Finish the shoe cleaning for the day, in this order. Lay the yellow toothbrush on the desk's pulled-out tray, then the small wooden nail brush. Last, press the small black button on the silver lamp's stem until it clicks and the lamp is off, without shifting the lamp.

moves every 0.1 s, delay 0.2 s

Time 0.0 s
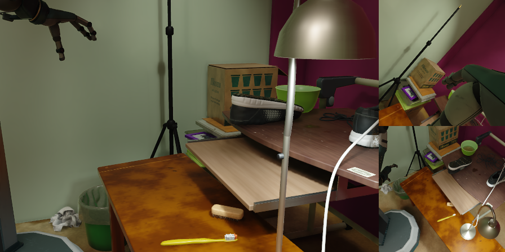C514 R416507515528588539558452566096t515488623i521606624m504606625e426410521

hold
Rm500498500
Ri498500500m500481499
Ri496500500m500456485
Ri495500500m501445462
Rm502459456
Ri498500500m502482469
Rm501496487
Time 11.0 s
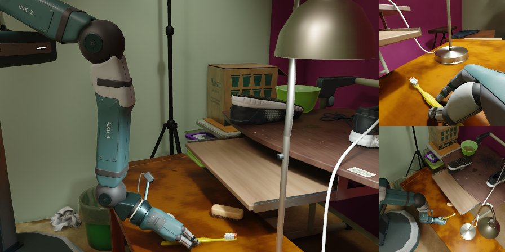C514 R500625444559569542558500419007t516530625i516561626m506544575e452504443

Rt499514496m500500497
Rm500500497
Rm500500497
Ri501489496m500500497
R500501500m500500497
R500496500
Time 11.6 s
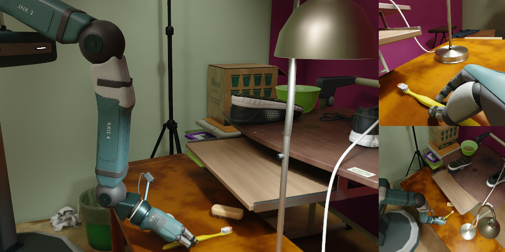C514 R500626444559569543558500419004t517532624i516557625m506544570e452504443

R497489499m500500497
R488480496500501500500t501510497i502490497m500500497
R477474494500502500500t502506498i501494498m500500497
R473467494500503500500i501495499m500501498
R476460496i501493498
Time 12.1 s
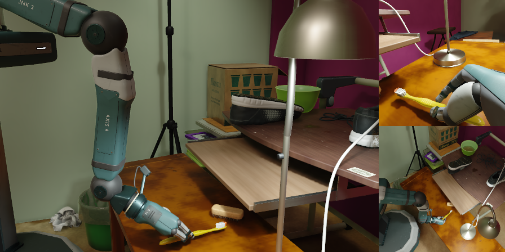C514 R496620443559569542557500418004t514532624i516558625m506544565e453499442

R486453500t502508498i501492497m500501499
R497450503t502509498i501490496
R510452508500498499500t502511497i501489496m500500499
R521458512500496499500t502512497i502488496
R534470515500495500500
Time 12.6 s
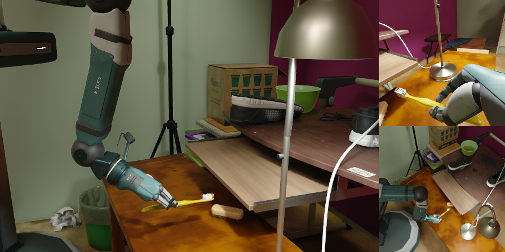C514 R488599442560569540555500417004t515532624i516558625m506545564e457478439

R543483518500495500500
R547493519501495500500t503510497i502490496
R549499519500495500500t502508498i501491497
R549501518500495500500t502510497i501490496
R548501518500495500500t502511497i502489496
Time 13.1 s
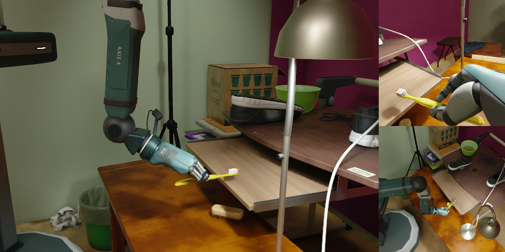C514 R509585450556569546563500422004t516533624i516558625m506545563e459463446

R548501518500496500500t502512497i502488496
R548501517500496500500
R548501517500496500500
R547502516500497500500
R540509514500498500500
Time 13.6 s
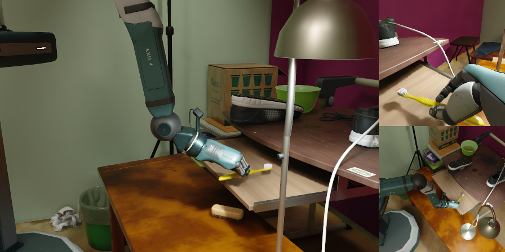C514 R536586460552569550569500428004t516533624i516558625m506545563e460467454

R530515511500498499500
R517517505
R506514500
R500508498
R499503499t501507498i501491497
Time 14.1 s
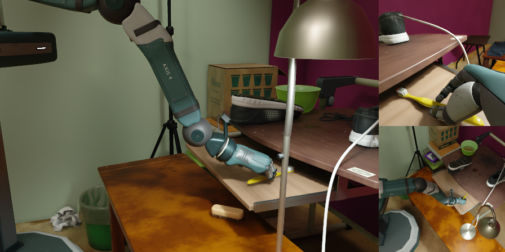C514 R553592466550569552572500430004t516533624i516558625m506545563e459481457

Rt502504499i501495499
Rt501504499m500500501
Ri501495498
Rm500499502
R500501499
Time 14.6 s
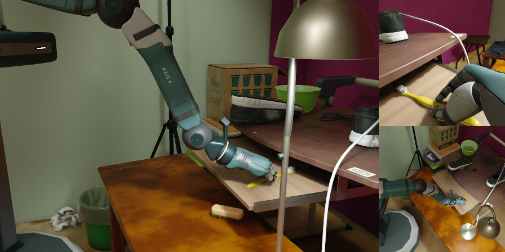C514 R552593466551568552572500430005t517532624i516558626m506545563e459484457

hold
hold
Rt500504499i500496499
R500500500t500501500i500499500
Rt500499500i500501500
R500499500t500497500i500503500
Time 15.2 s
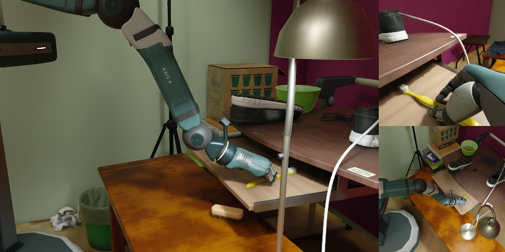C514 R552593466551569552572500430004t517532624i516558625m506544565e459484457

R500494500t500495500i500505500
R500486499499499500500t499484500i499518500m500500502
R495479499495497500500t499475500i499527500
R488478498491494499500t499480500m500499507
R483484497487492498500m500499507
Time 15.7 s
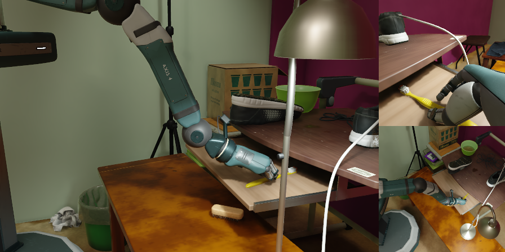C514 R552590466551569552572499431015t517525625i516566626m506544565e459480457

R480492497485491498500i500504500m500500506
R480496498484490498500
R479498498484490498500
R479498498484490499500
R480497498484490499500
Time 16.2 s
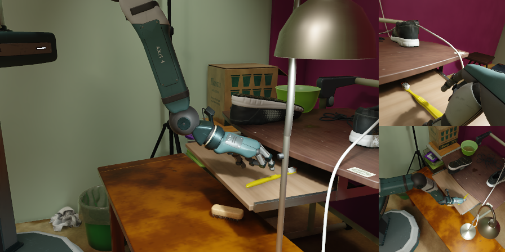C514 R543583464546579541581482444046t516505625i515589625m506543574e460468456

R480497498484490498500
R479498497484491498500
R479498497484491498500
R479499498484491498500
R480499499484490498500
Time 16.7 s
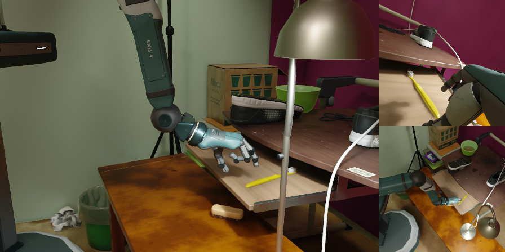C514 R531582462542588523588466468046t516505625i515589626m506544574e459462456

R481500499483490499500
R482502499484491499500
R483503500484491498500
R484504501484491498500
R485506501484491498500
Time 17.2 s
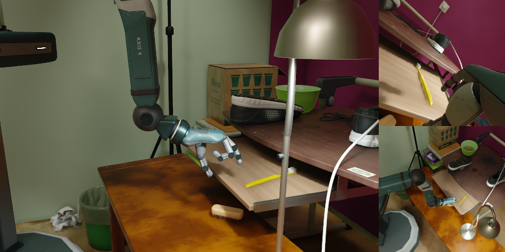C514 R521582460543590502590458496046t516505625i515589626m506544574e459460457

R486507501484491498500
R487508502483490498500
R488509503483490498500
R488511503484491498500
R490512503484491498500
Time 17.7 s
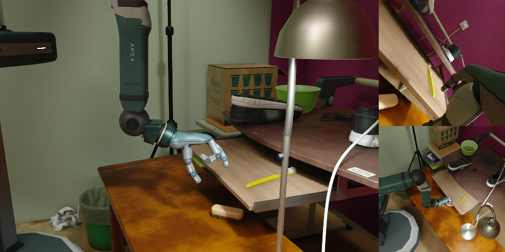C514 R513585460547586482587458525046t516505625i515589626m506544574e459463458

R491513503484491498500
R492514504484491497500
R492515505484491497500
R494516505484491497500
R495517505484491497500
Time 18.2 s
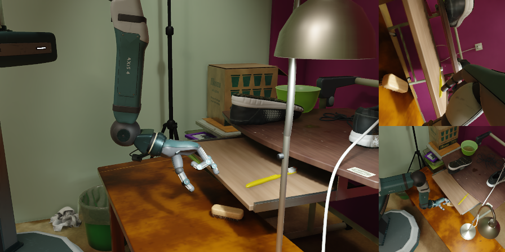C514 R508592461555576466579466552046t516505625i515589626m506544574e460471461

R495519506484491497500
R495520507484491497500
R497520507484491497500
R498521507484491497500
R499521507484491496500
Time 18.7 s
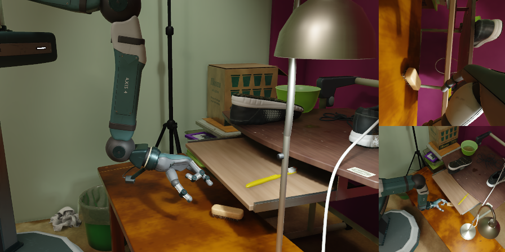C514 R505600463564563456568480571046t516505625i515589626m506544574e459483465

R502520508484491496500
R510519510486492497500
R517516511488493497500
R518509510492495498500
R514504507
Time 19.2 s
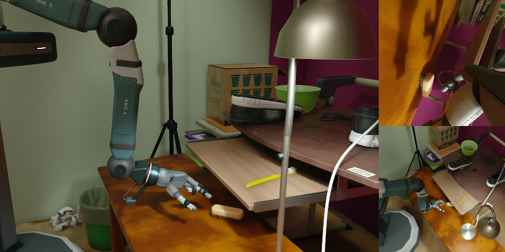C514 R507611467576542451553502585046t516505625i515589626m506544574e455497468

R508501504
hold
R500500501500500500500
R499500500
R500500501t499503500i500496500
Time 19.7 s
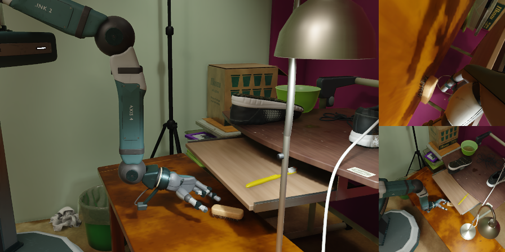C514 R514614470579537452549507587046t516505625i515589626m506544574e454500469

R503500505501500502500
R506502510502499504500i500496500
R510505517503499505500t500503500i500496500
R514510519503499506500i500496500
R516513509502500504500i500496500
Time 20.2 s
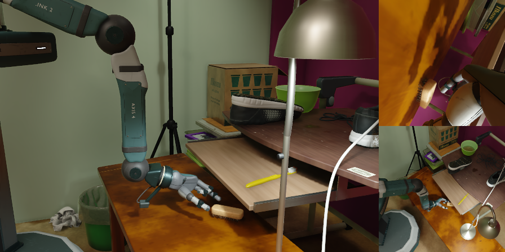C514 R516615473578541453548507587042t515507625i515584626m506544574e454499470

R516513498501502502500t500503500i500495500
R514511494i500495500
R510508495500501500500t500503500i500495500
R505504498t500503500i500494500
Rt500504500i500494500
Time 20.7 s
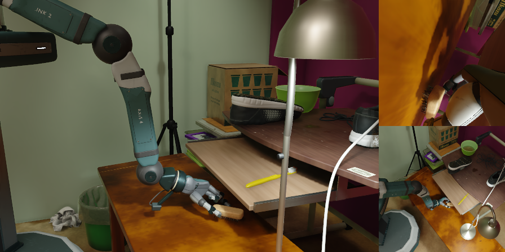C514 R524621475576546453549507587034t515511625i515577626m506544574e452505471

R500500500t500504500i500494500
Rt500504500i500494500
Rt500505500i500494500
Rt500505500i500494500
Rt500506500i500494500
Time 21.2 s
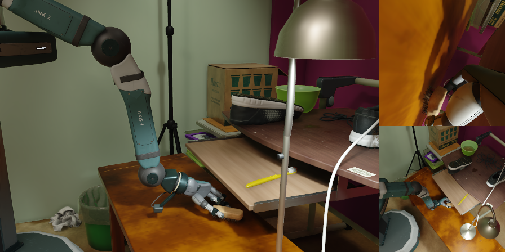C514 R524622475576546453549507587025t515516625i515569626m507544574e451507470

Rt500503499i500496499
Rt501509498i502491497m500500498
Rt501515497i502485495m500500497
Rt501517497i502484495m500500497
Rt501518496i502484495m500500497
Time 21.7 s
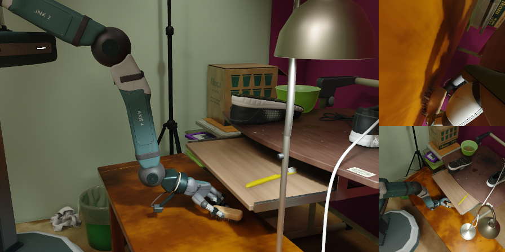C514 R524622475576546453549507587020t515519624i516565625m507544573e451507470

R499499500m500500497
R496496500m500500497
R492492500t501516497m500500497
R481492500
R470493500500499500500m500500497
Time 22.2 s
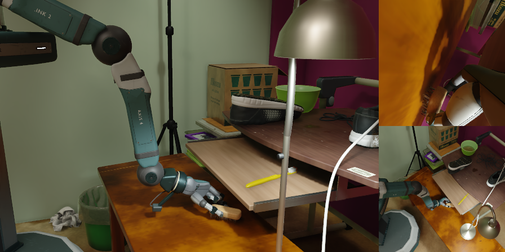C514 R523621475576546453549507587019t515520624i515565625m507544568e451506470

R464493501500499500500
R463491500500498500500m500500497
R466483500
R471472500500498500500
R481462500m500501499
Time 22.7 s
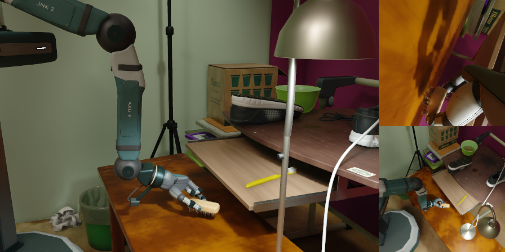C514 R506616476577546455547507588019t515520624i515565625m507544564e454498473

R492454500
R501450501
R507450502
R518456506500499499500
R529465510
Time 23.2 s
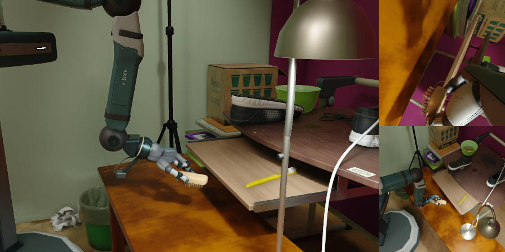C514 R499596477577546457545507589020t515520624i515565625m507545563e458478475

R539480514500499500500
R545493517500499500500
R548501518500499500500
R546505518500499500500
R539512516500499500500
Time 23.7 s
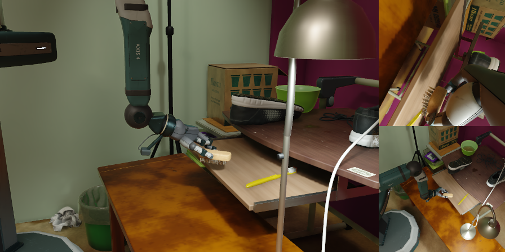C514 R519581483578546458544507590020t515520624i515565625m507545563e457463476

R529518513500499500500
R516518508
R505515503
R500508501
R499503501
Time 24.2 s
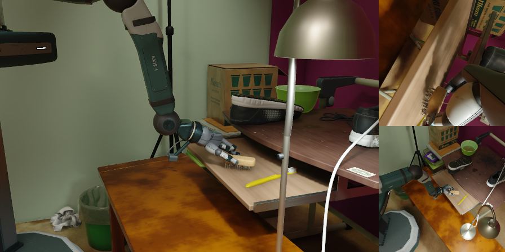C514 R535588489579546459543507590020t515520624i515565625m507545563e457473478

hold
hold
R499500500t500513498i502488497
R500499500t500504499i501496499
Rt500499500i500501500
R500498500t500497500i500503500
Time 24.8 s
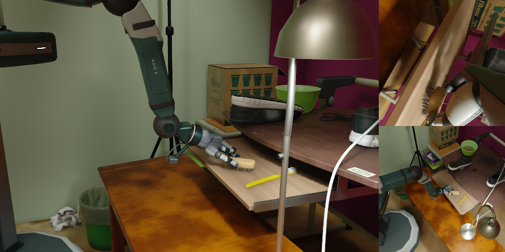C514 R535589489579546459543507590020t515520624i515565625m507545563e457476478

R500493500t500495500i500505500
R500486499501501500500t500486500i500518500m500499505
R501478493505503500500t500491500i500515500m500499506
R501475486509506500500t500497500m499500506
R501482481512509500500m499500506
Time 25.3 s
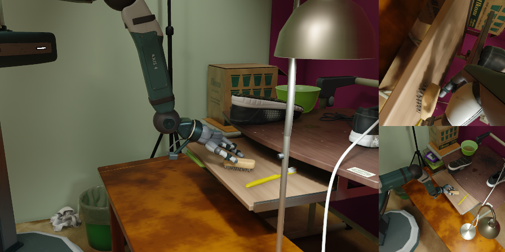C514 R535586489579546459543506590031t515513624i515573626m507545564e457472478

R501492478515510500500m500500505
R501497476516511500500m500499504
R501497476516511499500
R500497475516511499500m500500501
R499497476516511499500
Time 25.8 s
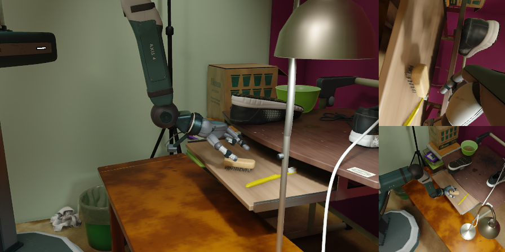C514 R535579478571557459559483579038t515510624i515583626m506543574e458465472

R499495476516511499500
R499495476516510498500
R499495475516510498500
R498495475517510498500
R498494476517510497500
